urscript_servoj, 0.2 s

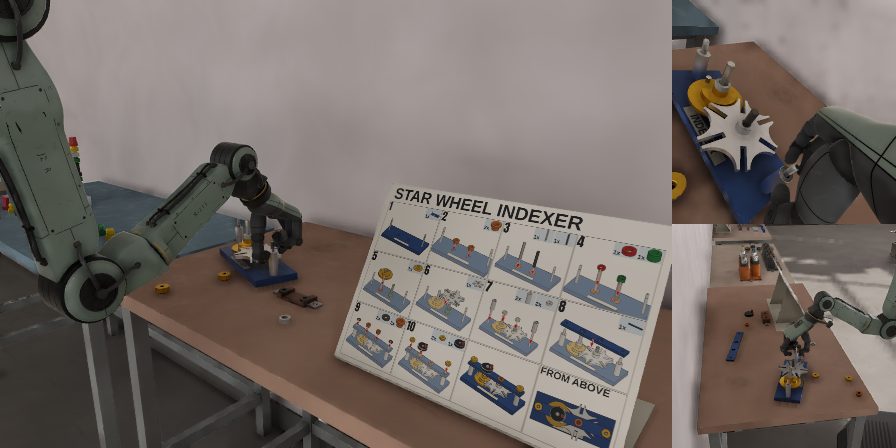R joints -21 4 118 2 -85 -3, 533 206 57, 0 0 -100, 91 42 0, 17, tips 22 31 129, 23 82 130, 8 52 89, -13 48 79. Torso joints 677. Base. Camera 107 -821 442, 47 84 -27, 87 -49 -1
servoj([-0.3715, 0.0682, 2.0620, 0.0380, -1.4858, -0.0470])
rq_move(218)
set_thumb([0.022, 0.031, 0.129])
set_index([0.023, 0.082, 0.130])
set_middle([0.008, 0.052, 0.089])
set_ring([-0.013, 0.048, 0.079])
set_torso([0.677])
set_base([0.000, 0.000, 0.0000])

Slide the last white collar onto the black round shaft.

servoj([-0.3716, 0.0903, 2.0960, 0.0378, -1.5421, -0.0448])
rq_move(215)
set_thumb([0.022, 0.030, 0.129])
set_index([0.023, 0.083, 0.130])
